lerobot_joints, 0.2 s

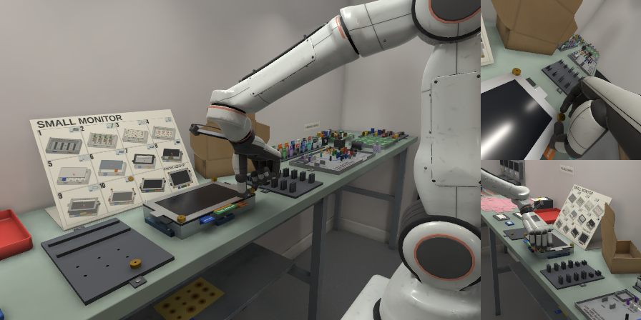R joints -12 -1 119 -66 82 84, 515 -51 40, 0 -4 -100, 22 -97 4, 12, tips 25 42 155, 25 91 157, 9 61 105, -14 57 94, -30 55 85. Torso joints 355. Base. Camera 11 531 339, 66 -70 -25, -73 -68 -2
{"j1.pos": -11.8, "j2.pos": -1.4, "j3.pos": 118.8, "j4.pos": -66.1, "j5.pos": 81.5, "j6.pos": 84.0, "grip.pos": 9, "thumb_x.pos": 24.5, "thumb_y.pos": 42.2, "thumb_z.pos": 154.7, "index_x.pos": 24.8, "index_y.pos": 90.6, "index_z.pos": 156.6, "middle_x.pos": 8.8, "middle_y.pos": 61.3, "middle_z.pos": 105.1, "ring_x.pos": -14.1, "ring_y.pos": 56.6, "ring_z.pos": 93.5, "little_x.pos": -30.2, "little_y.pos": 55.2, "little_z.pos": 84.8, "t1.pos": 354.8, "forward.pos": 0.0, "left.pos": 0.0, "turn_left.pos": 0.0}

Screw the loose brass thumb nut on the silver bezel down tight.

{"j1.pos": -8.7, "j2.pos": -10.1, "j3.pos": 127.8, "j4.pos": -62.5, "j5.pos": 61.2, "j6.pos": 72.7, "grip.pos": 10, "thumb_x.pos": 24.0, "thumb_y.pos": 41.0, "thumb_z.pos": 155.1, "index_x.pos": 24.7, "index_y.pos": 90.6, "index_z.pos": 156.9, "middle_x.pos": 8.7, "middle_y.pos": 61.5, "middle_z.pos": 105.4, "ring_x.pos": -14.6, "ring_y.pos": 57.0, "ring_z.pos": 94.3, "little_x.pos": -29.8, "little_y.pos": 55.2, "little_z.pos": 84.8, "t1.pos": 354.7, "forward.pos": 0.0, "left.pos": 0.1, "turn_left.pos": 0.0}
